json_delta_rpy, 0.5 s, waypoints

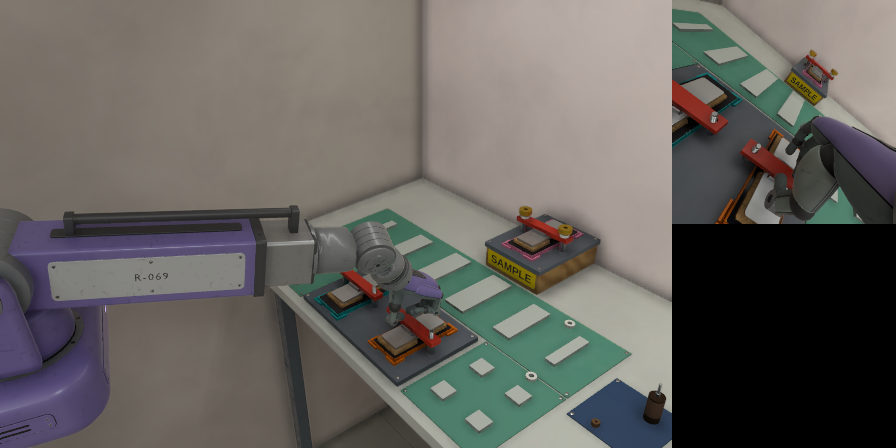R 667 6 49, -7 2 -100, 97 24 -7, 13, tips 17 25 104, 17 70 105, 7 36 86, -8 31 78, -18 33 70. Base. Camera 287 -789 766, 26 83 -50, 94 -34 -7

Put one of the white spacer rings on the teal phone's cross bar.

{"arm": {"position": {"x": -23.3, "y": 179.8, "z": 18.6}, "rotation": {"roll": -0.7, "pitch": -1.4, "yaw": -0.1}, "thumb": {"thumb_x": 0.2, "thumb_y": 0.0, "thumb_z": -0.2}, "index": {"index_x": 0.3, "index_y": 0.0, "index_z": -0.2}, "middle": {"middle_x": 0.0, "middle_y": 0.0, "middle_z": 0.9}, "ring": {"ring_x": -0.2, "ring_y": -0.2, "ring_z": -0.3}, "little": {"little_x": 0.0, "little_y": -0.1, "little_z": 0.8}}}
